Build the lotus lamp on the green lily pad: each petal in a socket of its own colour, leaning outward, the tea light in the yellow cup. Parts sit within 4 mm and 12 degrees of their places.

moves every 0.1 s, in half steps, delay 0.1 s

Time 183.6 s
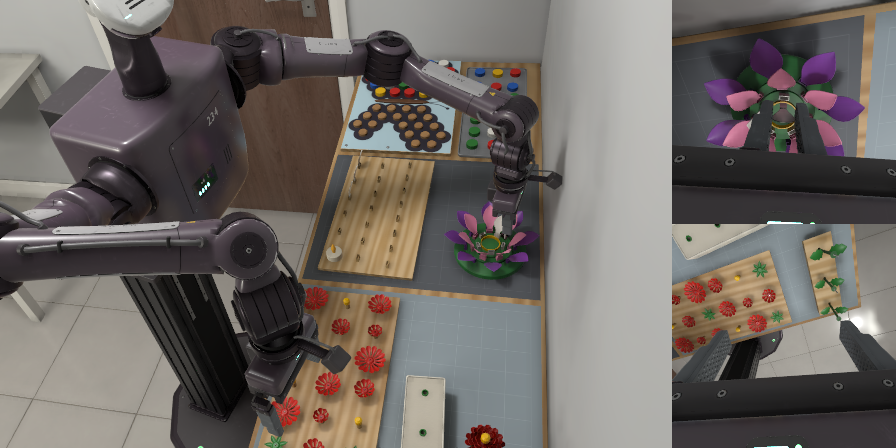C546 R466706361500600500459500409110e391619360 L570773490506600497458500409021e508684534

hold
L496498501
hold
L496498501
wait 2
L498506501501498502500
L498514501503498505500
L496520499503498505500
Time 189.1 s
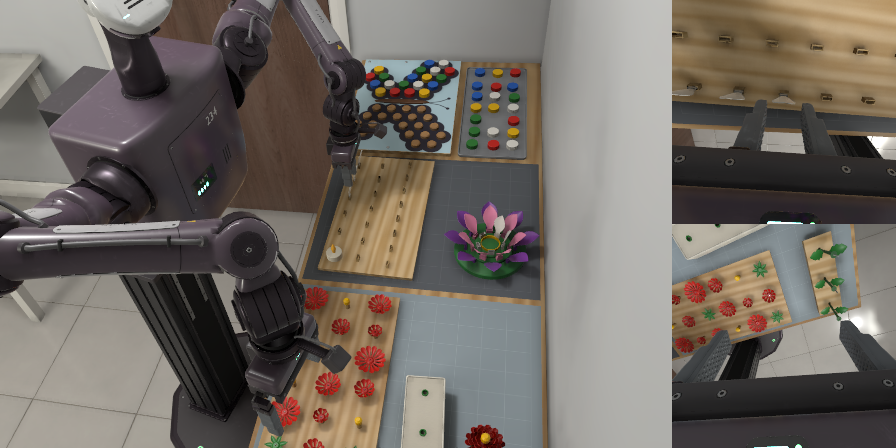C546 R466705361500600500459500409110e392619360 L483778545500600500477500403033e454657592

L501528498
L500526500500498500500
L496522501500498500496
L496514499500500500500
L498506499
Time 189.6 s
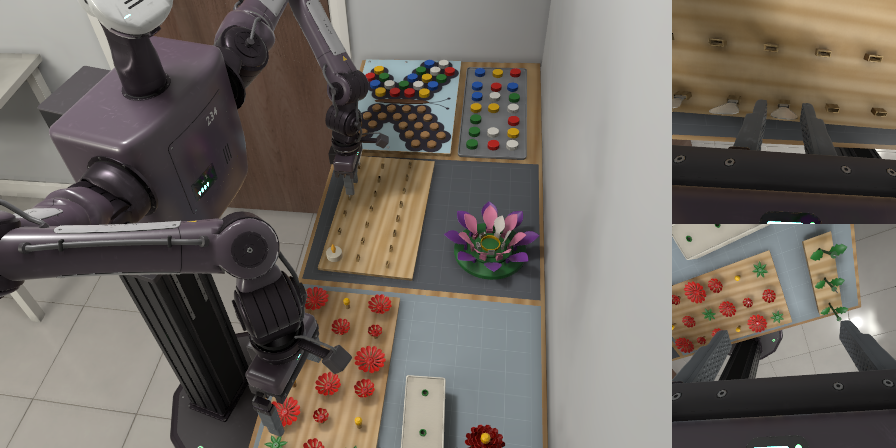C546 R466706361500600500459500409110e392619360 L483785545500600500478500403033e459661592

hold
hold
L498500499500500500496
hold
L498498499500500500496
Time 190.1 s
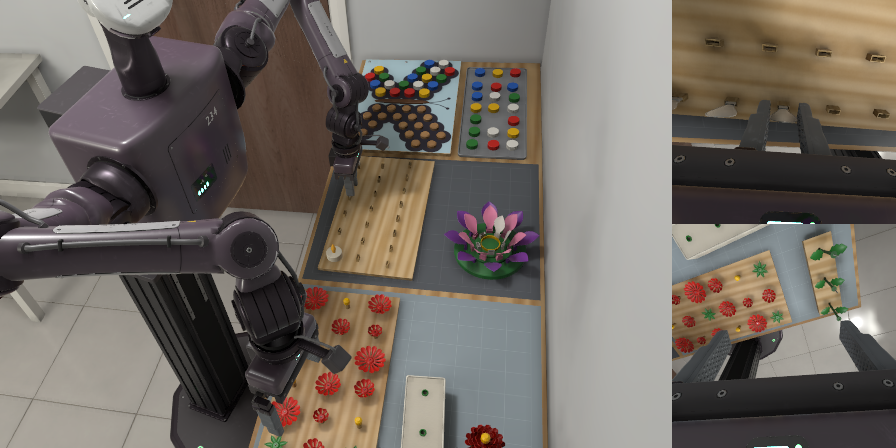C546 R466705361500600500459500409110e392619360 L483786545500600500477500403027e460662591

hold
L498498499500500500496
L498498499500500500506
L498498499501500498506
L498496499501500498506
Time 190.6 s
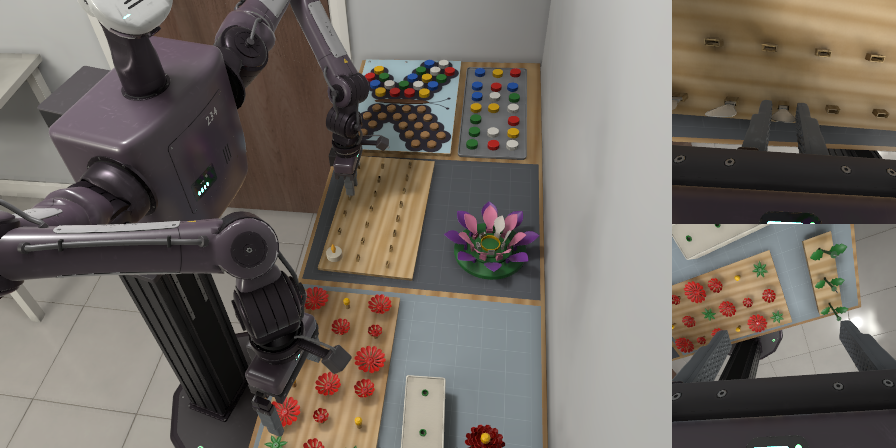C546 R466706361500600500459500409110e392619360 L483786544500600500477500403023e460662591

L498496501500500500506
hold
L500500500500500500506
hold
L498498499
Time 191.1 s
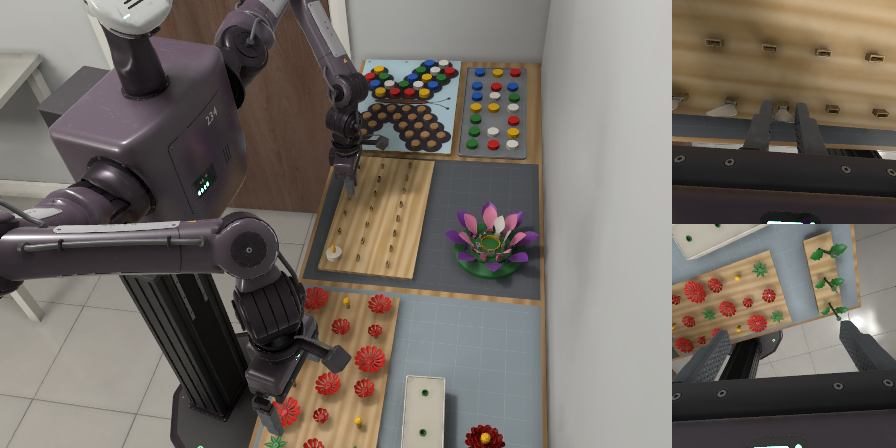C546 R466705361500600500459500409110e392619360 L483786544500600500477500403022e459662591

hold
L498498501500500500506
hold
L498494501
L498482499
L501460498500502500500
L504436493500504500500
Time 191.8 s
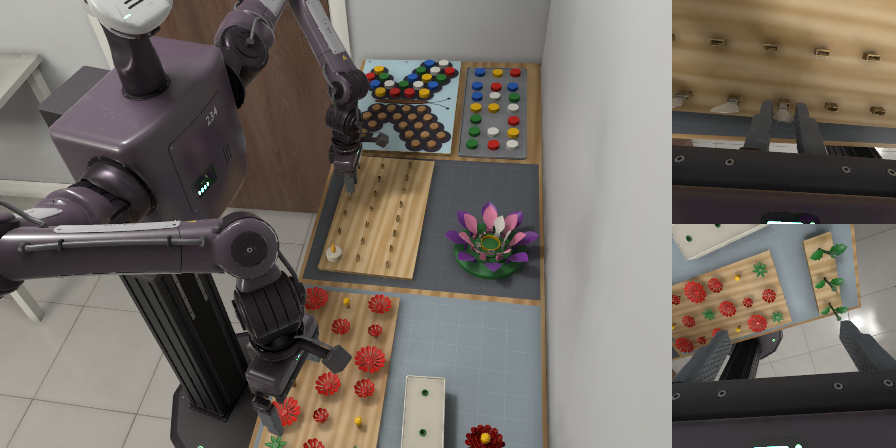C546 R466706361500600500459500409110e392619360 L483783545500600500477500403021e458660592

L520434481500512500500
L544452465501524498500
L567472449499536498500
L586490433498546499500
L595498426498552499500
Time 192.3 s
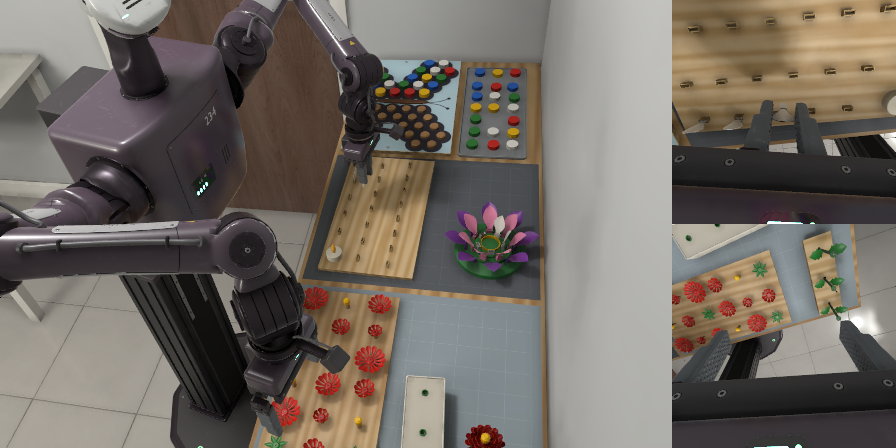C546 R466705361500600500459500409110e392619360 L495770535501600499456500410021e459661591

L595500424499552498500
L595498424499552496500
L595496424499554498500e584546435
L595496424499554498500
L597498424499552498500
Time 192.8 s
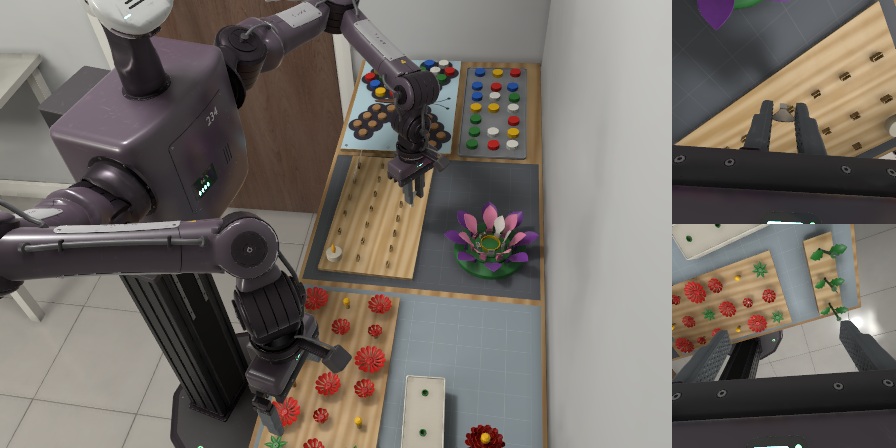C546 R466705361500600500459500409110e392619360 L526770512501600497414499449021e488680574

L595500424499552498500
L593500423497552497500e568506403
L592498427496552499500e561492399
L589496432497550497500e554492393
L571502444499540498500e539498401
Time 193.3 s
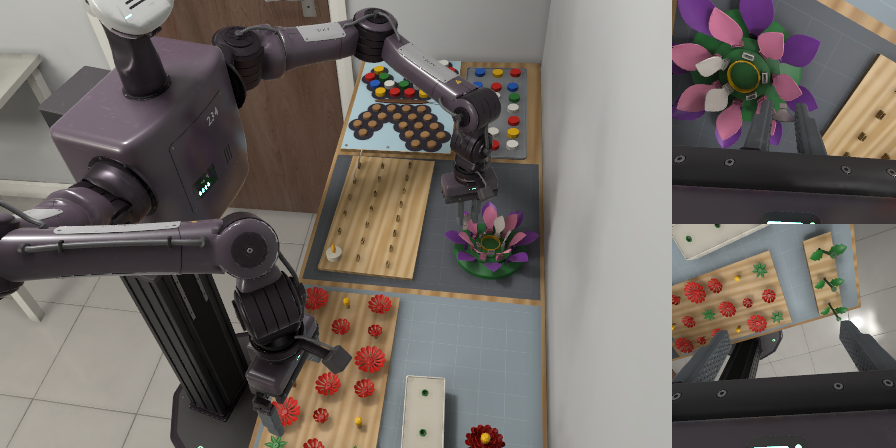C546 R466705361500600500459500409110e392619360 L550770493499600494400498492021e502682553

L551508461499528498500e525504420
L529512479499516498500
L510512495501506498500
L499508502500502500500
hold
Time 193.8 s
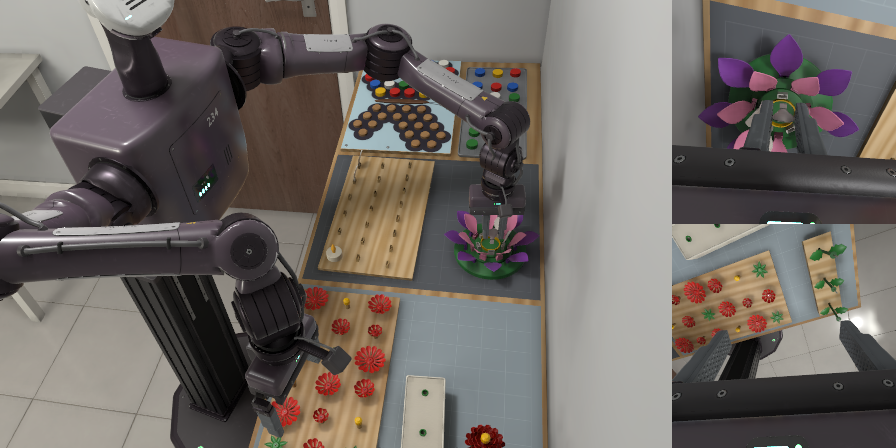C546 R466706361500600500459500409110e391619360 L560773485499600494401499511021e508682536

hold
hold
L498508499
L498516499501500498500
L496520501
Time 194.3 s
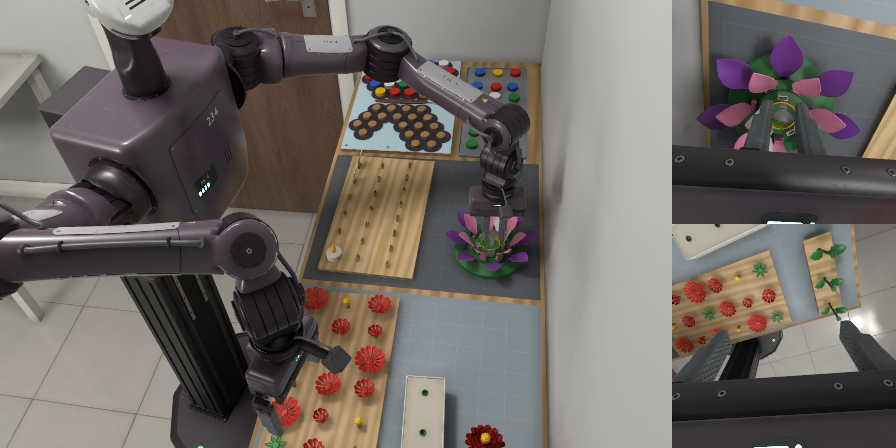C546 R466706361500600500459500409110e391619360 L560774485498600494401499511021e508683535

L497522503
L499520502
L498516501
L496512501
L498510501
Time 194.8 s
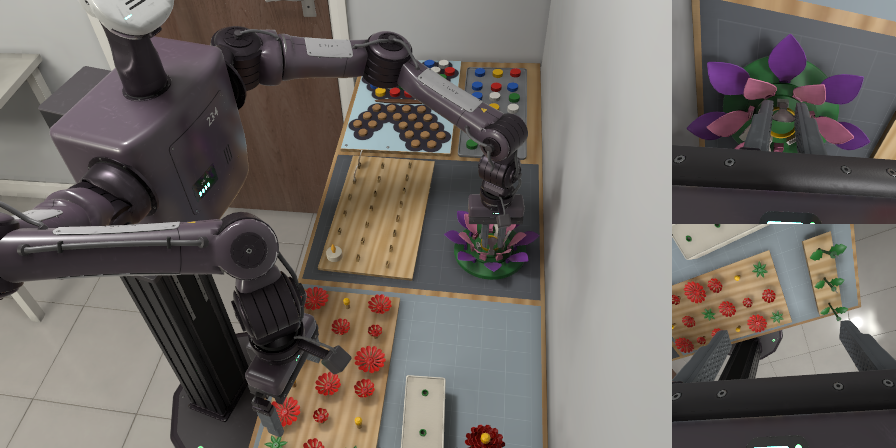C546 R466706361500600500459500409110e391619360 L560780485499600494401500511021e508685534

L498508499
L498504499
L498500501
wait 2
L498500501500500500510
L498500501500500500508
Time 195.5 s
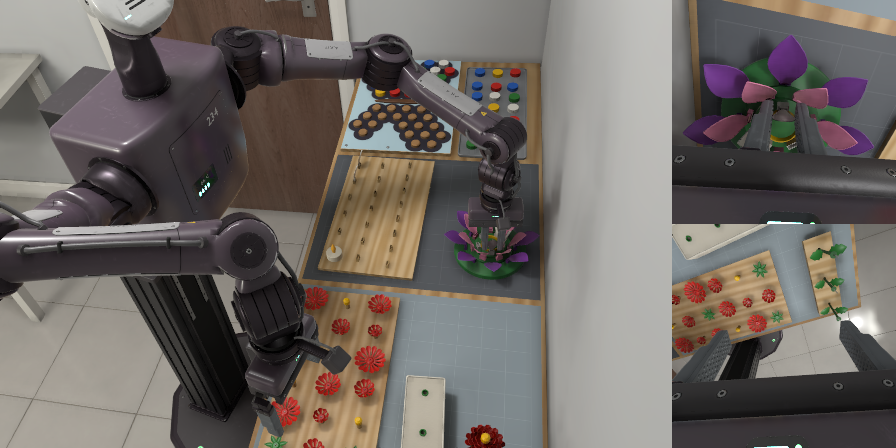C546 R466706361500600500459500409110e391619360 L560782485499600494401500511021e508686533

hold
hold
L498492501
L496480501
L498462501
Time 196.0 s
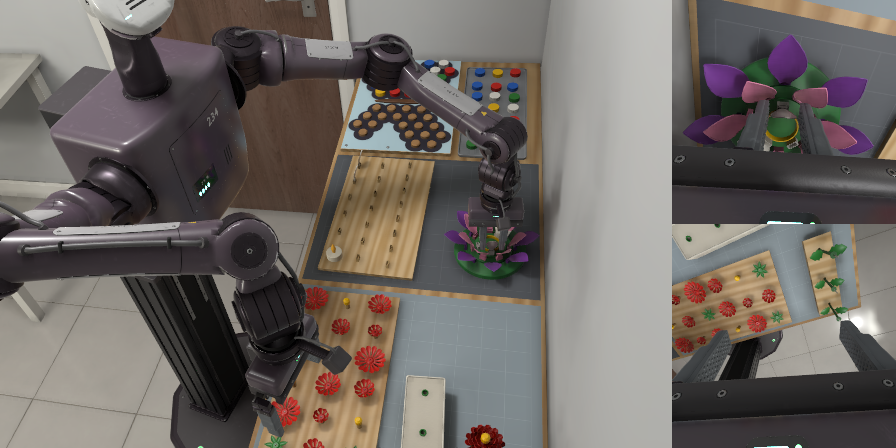C546 R466706361500600500459500409110e391619360 L560781485499600494401500511029e508686534

L498448501
L488452511502496501500
L477472522502488501500
L459492540500478500504
L435500564500466500500
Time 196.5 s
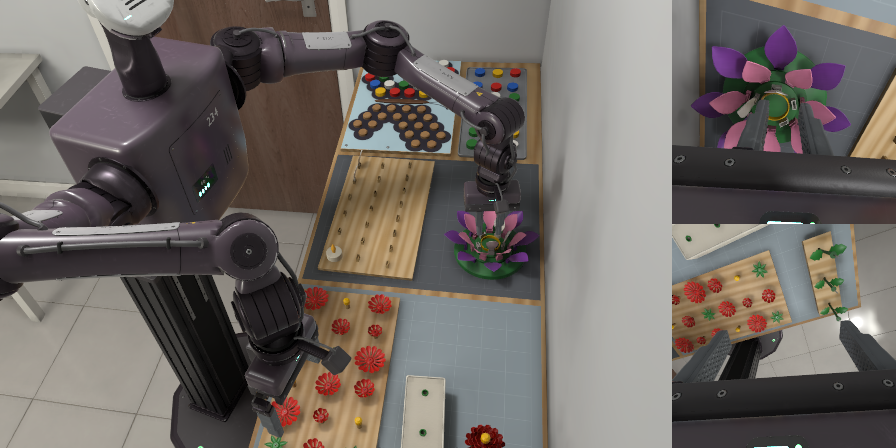C546 R466706360500600500459500409110e391619360 L557771488500600495400500505029e507682540

L420498581502456501500
L414498587502452501500
L412500587502450501500
L410500586501450502500
L410500586501452502500
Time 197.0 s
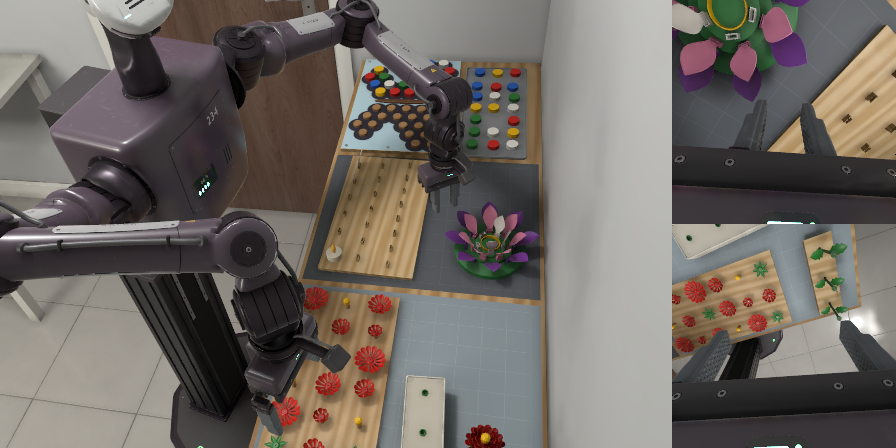C546 R466705361500600500459500409110e392619360 L532771513502600497410500457033e489680572

L410500588501452502500
L410498588499450502500
L410498588499450502500
L410500588501450502500
L412500587501452502500e410448538
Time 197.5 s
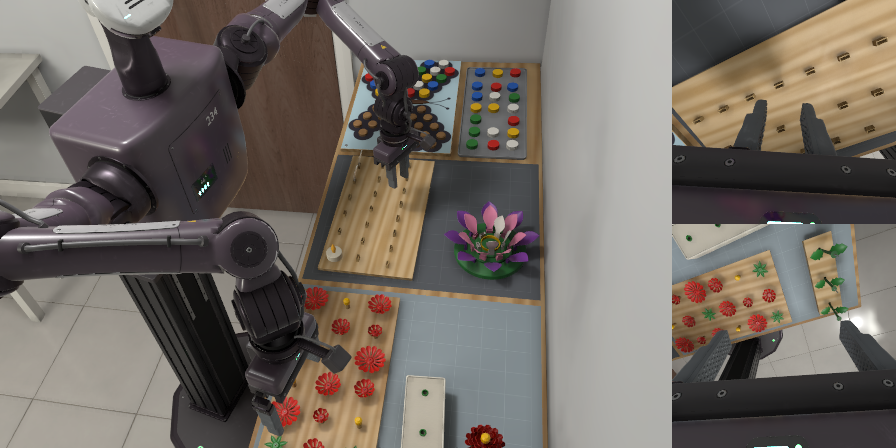C546 R466705361500600500459500409110e392619360 L510771536501600498436500423033e470670587

L415500584501454502500e409450528
L419500578501454502500
L428506569501462502500
L451518548500474500500
L471524527500484500500
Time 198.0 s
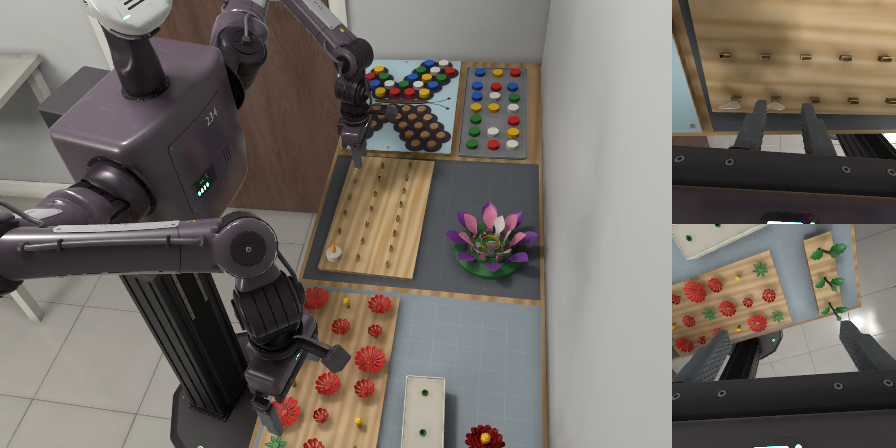C546 R466705361500600500459500409110e392619361 L488773557500600500472500404033e447655593

L488522511
L495514503
L498504499
hold
hold
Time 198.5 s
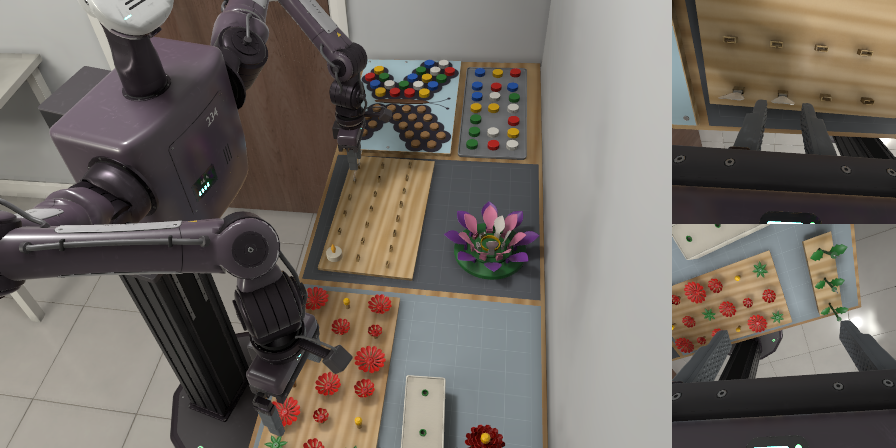C546 R466706361500600500459500409110e392619361 L486777559500600500477500403033e446654593

hold
hold
hold
L501500498
hold
hold
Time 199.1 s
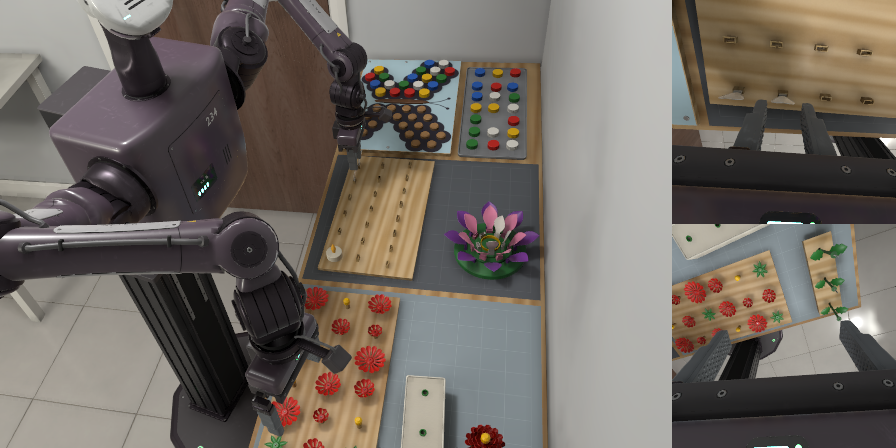C546 R466706361500600500459500409110e392619361 L486777559500600500477500403033e446654593

L498498499
hold
L498500499
L498508499
L498516501
L498524501
L498528501
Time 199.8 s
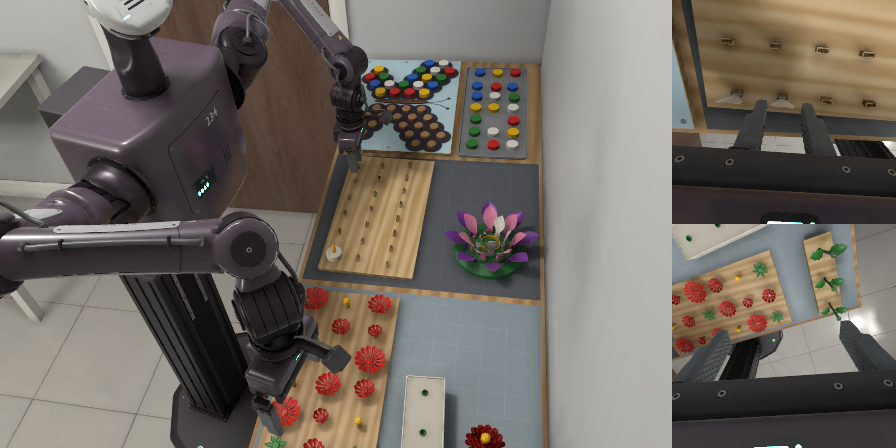C546 R466705361500600500459500409110e392619361 L487780559500600500477500403033e448655593

L496526501
L498520499500500500496
L498514499
L498508499
hold
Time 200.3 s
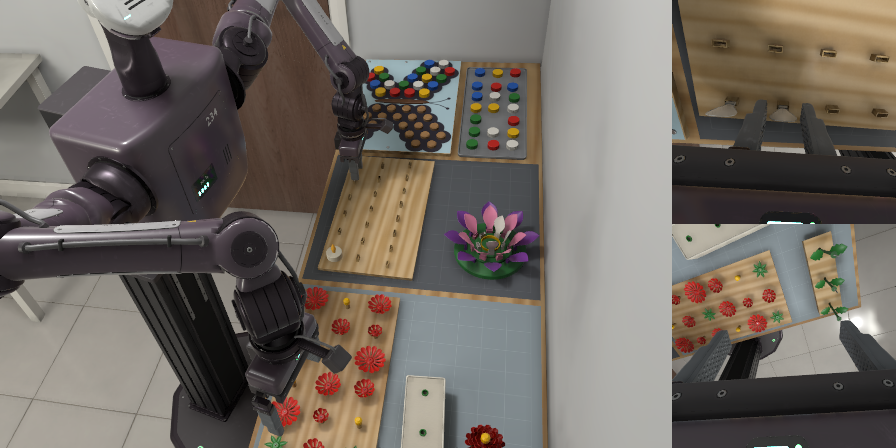C546 R466705361500600500459500409110e392619361 L486786559500600500477500403033e452658593

hold
L498498499500500500496
hold
L498498499500500500496
hold
L498498499501500498496
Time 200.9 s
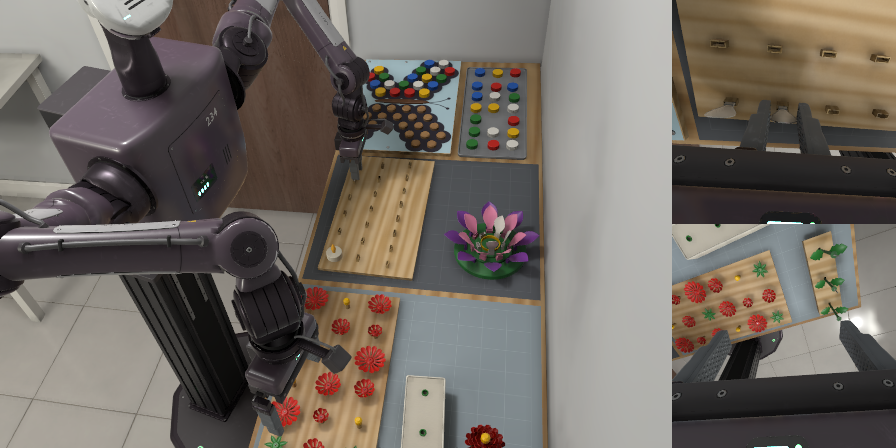C546 R466705361500600500459500409110e392619361 L486786559500600500477500403025e453658593

L498496499501500498506
L498496499500500500506
L498498499500500500506
L498498499500500500506
hold
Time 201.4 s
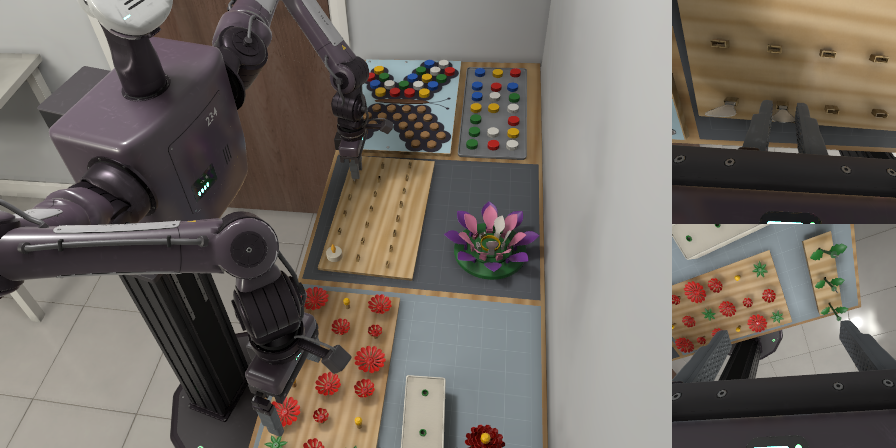C546 R466705361500600500459500409110e392619361 L486786559500600500477500403022e452658593

L498498501500500500506
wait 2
L498498499500500500506
hold
L498488499
L498472499
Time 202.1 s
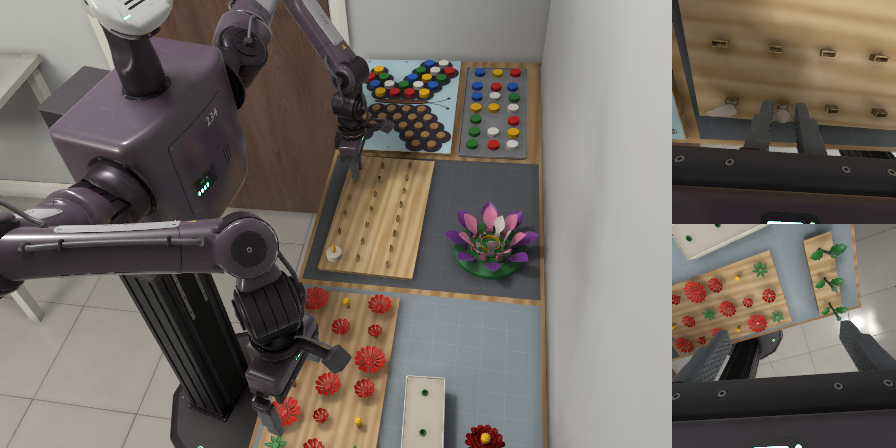C546 R466706361500600500459500409110e392619361 L486785559500600500477500403021e452658593

L501448496500504500500
L510430486500514500500e465484504
L528440469500534500500e495502503
L548464451501556498500e536522498
L566484432501578498500e569542491
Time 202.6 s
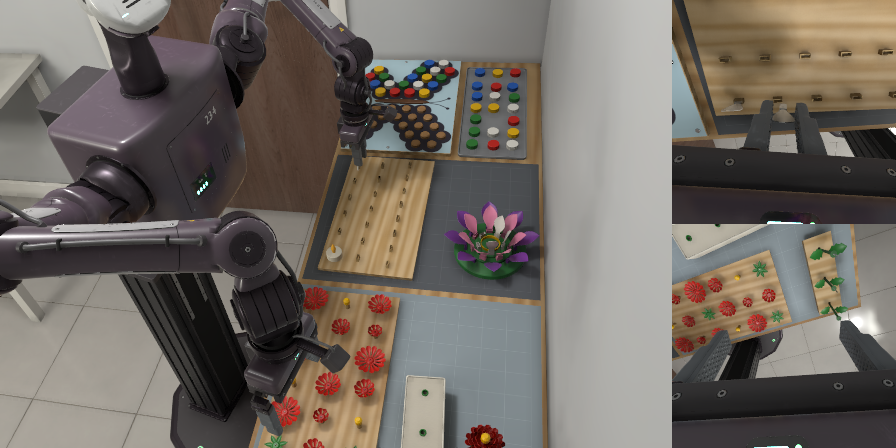C546 R466705361500600500459500409110e392619360 L491771554500600500459500409021e447654594

L580496419498592499500e588558484
L581500415498598499500
L583498414499598498500
L579498415498598499500
L580496413498600499500
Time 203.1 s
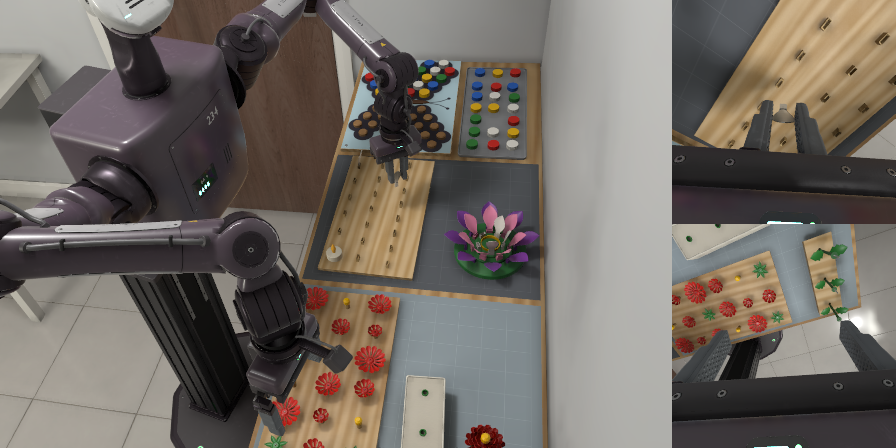C546 R466706361500600500459500409110e392619360 L514770532500600498403499476021e469669588

L580498413498600499500
L582498413498600499500
L581498415498600499500e583522408
L579500415498598501500e583496395
L576498418498594501500e574476390
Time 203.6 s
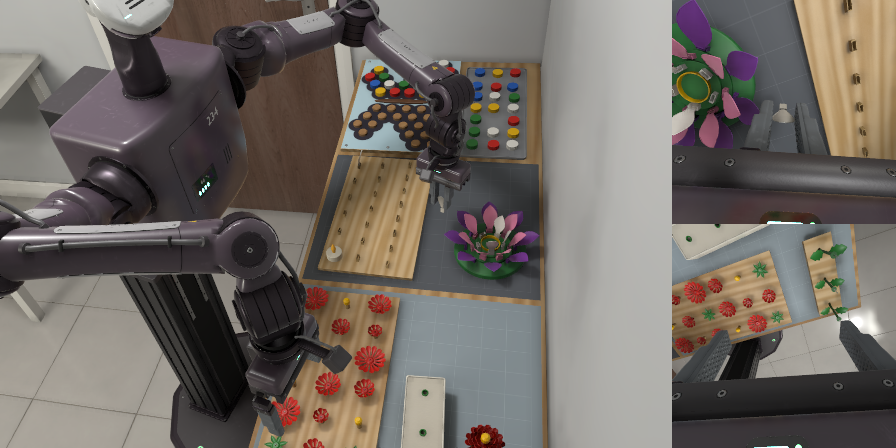C546 R466706361500600500459500409110e392619360 L537770508495600497425499566021e493681567

L569498428498588499500e561468391
L553502447499566498500e541472410
L535508466501542498500e522488433
L515512486500522500500e512504458
L503512497500508500500e504506478
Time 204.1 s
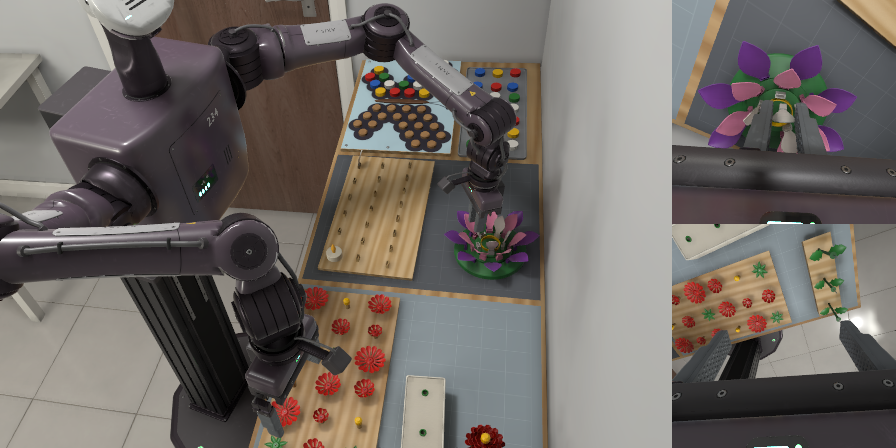C546 R466706360500600500459500409110e391619360 L553772492494600500479498598021e508675540

hold
hold
hold
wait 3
L495498503
hold
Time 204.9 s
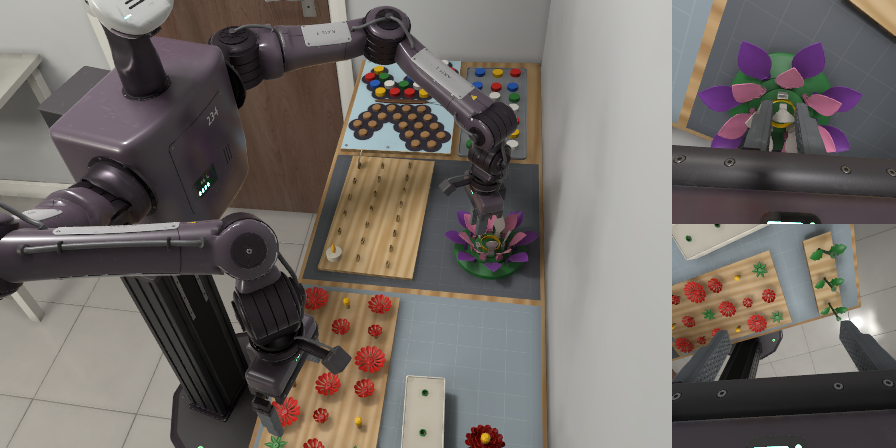C546 R466706361500600500459500409110e392619360 L553773492494600500480499598021e508675540

hold
hold
L498506501499500498500
L496514501497498497500
L496520501
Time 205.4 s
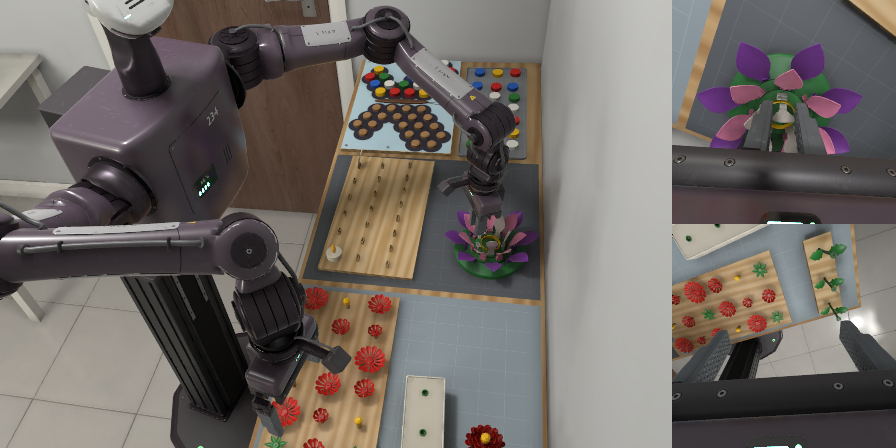C546 R466706360500600500459500409110e392619360 L552774492495600500480499598021e508675541

L498522501
L498520499499500498500
L498516499
L498512501
L498510501
